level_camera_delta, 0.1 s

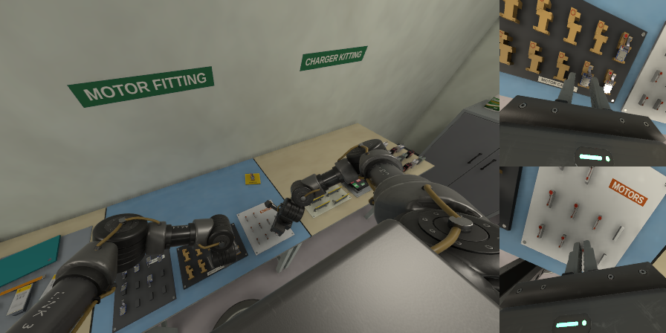R 112 763 348, -22 97 10, 43 0 90, 6. L -111 755 230, -13 96 26, 84 -3 54, 28. Base. Camera 797, 0 71 70, 100 0 0

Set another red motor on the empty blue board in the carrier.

R487490496500500500501 L470494492498466489500
